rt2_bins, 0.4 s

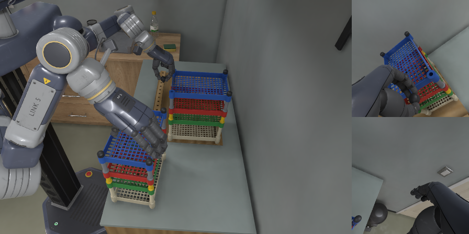R 562 -209 524, 0 0 -100, 100 0 0, 96, tips 15 -12 123, 21 106 124, 4 106 125, -13 107 122, -28 104 102. L 456 264 349, 0 0 -100, -96 -28 0, 15, tips 15 -30 124, 24 -60 125, 7 -59 126, -10 -43 56, -22 -42 51. Base. Camera 733 -520 945, -19 68 -71, 95 30 4

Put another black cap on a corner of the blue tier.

0 128 127 128 128 128 128 0 128 128 128 128 128 128 128 128 128 128 128 128 128 128 128 164 96 147 128 128 121 255 128 128 128 128 128 128 128 127 129 128 128 128 128 128 128 128 128 128
